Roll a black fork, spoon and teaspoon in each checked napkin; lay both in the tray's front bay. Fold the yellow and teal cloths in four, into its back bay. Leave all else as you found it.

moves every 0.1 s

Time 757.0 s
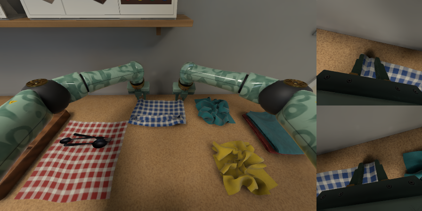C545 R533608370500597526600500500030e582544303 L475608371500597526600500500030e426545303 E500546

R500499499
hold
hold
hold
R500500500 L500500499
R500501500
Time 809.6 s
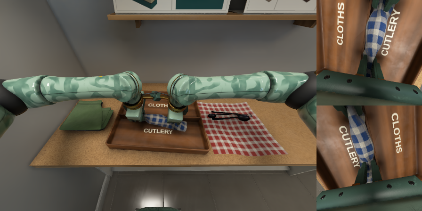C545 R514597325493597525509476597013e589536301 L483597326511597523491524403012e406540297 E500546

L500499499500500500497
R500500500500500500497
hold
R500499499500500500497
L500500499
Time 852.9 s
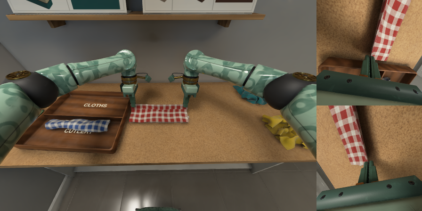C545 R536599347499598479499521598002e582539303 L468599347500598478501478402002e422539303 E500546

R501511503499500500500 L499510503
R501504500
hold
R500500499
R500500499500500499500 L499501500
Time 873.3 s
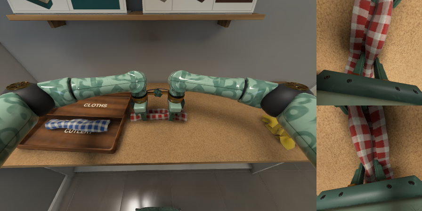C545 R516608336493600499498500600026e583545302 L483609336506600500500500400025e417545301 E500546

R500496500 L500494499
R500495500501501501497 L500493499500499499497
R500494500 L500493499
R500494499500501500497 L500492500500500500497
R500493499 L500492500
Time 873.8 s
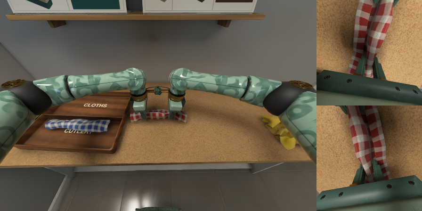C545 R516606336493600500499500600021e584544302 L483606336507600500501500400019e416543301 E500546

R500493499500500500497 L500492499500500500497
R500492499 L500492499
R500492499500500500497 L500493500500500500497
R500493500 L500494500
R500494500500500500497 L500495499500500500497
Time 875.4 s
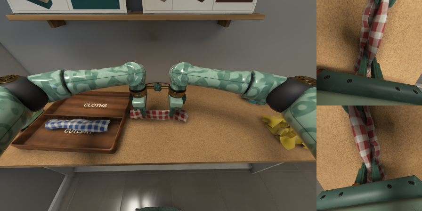C545 R516601336493600500499500600013e584541302 L483601336507600500501500400011e416540301 E500546

R500494499 L500494500
R500493499500500500497 L500494500
R500493499 L500493499
R500493499 L500493499
R500494499 L500494499
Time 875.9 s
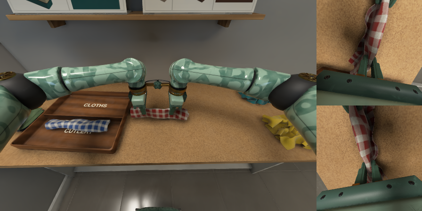C545 R516598336493600500499500600013e584539302 L483598336507600500501500400011e416538301 E500546

R500494499 L500495500
hold
L500498499
hold
hold
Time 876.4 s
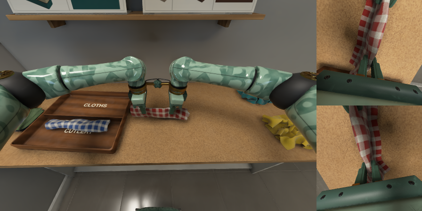C545 R516597336493600500499500600013e585538302 L483597336507600500501500400011e416538301 E500546

hold
hold
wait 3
R499490498 L500491498
R499481496500499499500 L500482496
R500477493 L500477494
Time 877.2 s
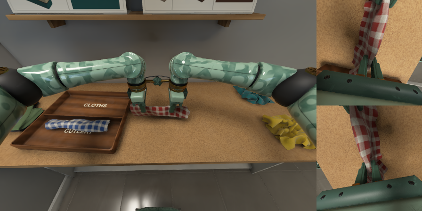C545 R516592335493600500499500600013e584536302 L483592335507600500501500400011e415535301 E500546

R500478491 L500478492
R501480489 L500480488
R500481485 L500481485
R500483480 L499483481
R500484477 L499484477
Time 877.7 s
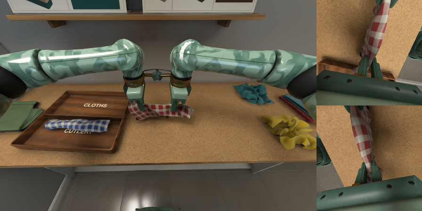C545 R516583328494600500499500600013e587529301 L483583328507600500501500400011e413528299 E500546

R500486474500500500500 L500487474
R500489473 L500490473
R501492473 L500492473
R501495475 L500494475
R500497484 L500497485
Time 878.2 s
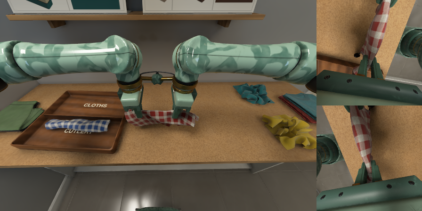C545 R516578315493600501499499600013e591523299 L483578315507600500501500400011e409523297 E500546

L500499494
hold
hold
hold
hold
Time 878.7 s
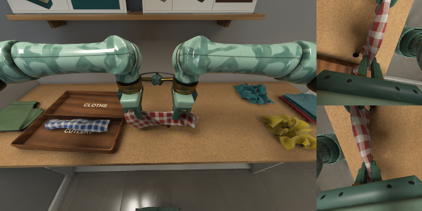C545 R516578314493600500499500600013e591523299 L483578314507600500501500400011e409523297 E500546

hold
L501499499
hold
hold
hold
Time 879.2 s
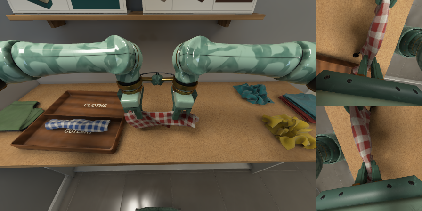C545 R516578315493600500499500600013e591523299 L483578314507600500501500400011e409522297 E500546

B500501500
B500506500
B499514500
B499524500
B498532501
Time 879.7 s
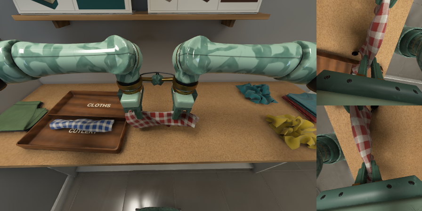C545 R516578315493600500499500600013e592523299 L483578314507600500501500400011e410522297 E500546

B498540501
B497546500
B497552500
B497557500
B497561501
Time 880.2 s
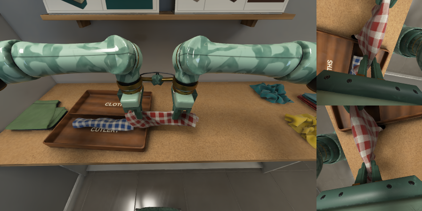C545 R516578315493600500499500600013e591523299 L483578314507600500501500400011e409522297 E500546

B497563501
B497564501
B497564500
B497563500
B497560501
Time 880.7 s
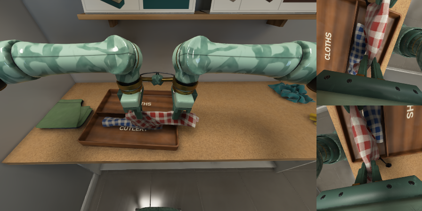C545 R516578315493600500499500600013e594523299 L483578314507600500501500400011e412522297 E500546

B497556501
B497551501
B498546500
B498539500
B498531500
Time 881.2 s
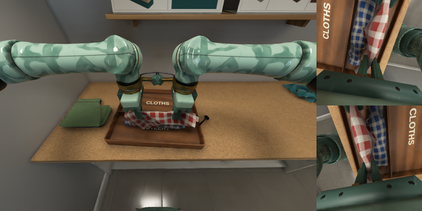C545 R516578314494600500499500600013e593523299 L483578314507600500501500400011e411522297 E500546

B499522501
B500514500
hold
hold
hold
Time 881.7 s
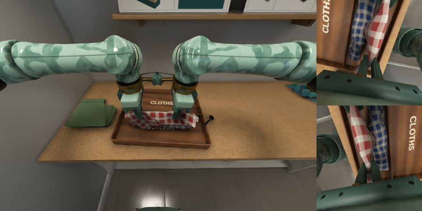C545 R516578315493600500499500600013e591523299 L483578314507600500501500400011e409522297 E500546

hold
hold
hold
hold
hold
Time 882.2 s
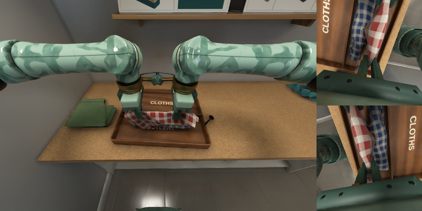C545 R516578315493600500499500600013e591523299 L483578314507600500501500400011e409522297 E500546

hold
hold
hold
hold
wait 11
R500494500 L500494500
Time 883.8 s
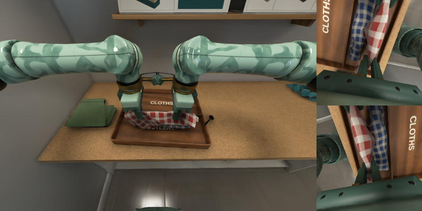C545 R516578315493600500499500600013e591523299 L483578314507600500501500400011e409522297 E500546

R500489500 L499489500
R500486501500501500500 L499486501500501500500
R499486502 L499487503
R499486505 L500487506
R500487507 L500487507
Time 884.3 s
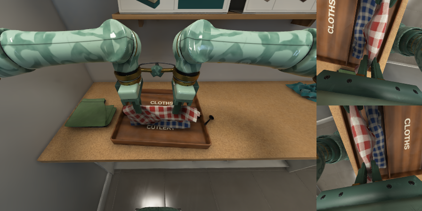C545 R516571316493600500500500600013e590519298 L483571316507600500500500400011e409519296 E500546

R501489509 L500488509
R500490511 L500490511
R500491512 L500492512
R500492512 L500493511
R500495507 L500496507
